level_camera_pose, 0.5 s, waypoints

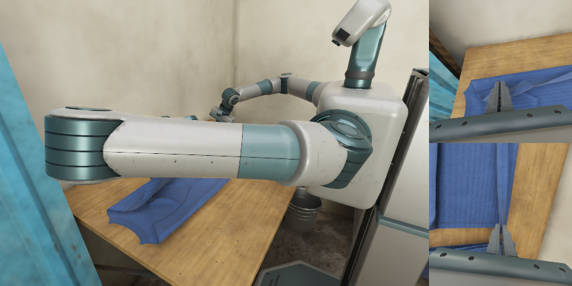R -9 479 1150, -34 92 21, -78 -40 48, 6. L -221 415 688, -59 73 36, 52 0 85, 3. Base. Camera 538, 0 41 91, 100 1 0
R498620538466592521422460548006 L445604422441573536552500585003 B500500500

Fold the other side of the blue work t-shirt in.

R500625536460588525425453546007 L453620417438569538552500585001
